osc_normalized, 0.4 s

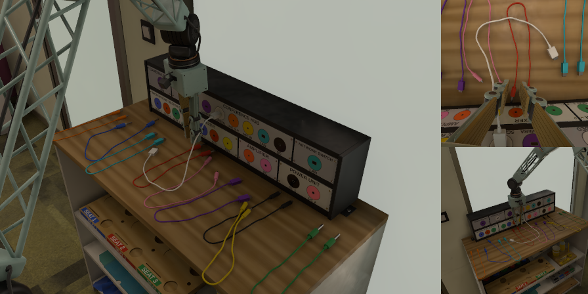R 350 -723 103, -2 -6 -100, 98 -21 -1, 27. Base. Camera -547 -4 817, 61 -57 -56, -69 -73 0

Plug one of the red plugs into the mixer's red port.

[-0.002, -0.026, -0.184, 0.005, -0.010, -0.043, 0.70, 0.000, 0.000, 0.000]
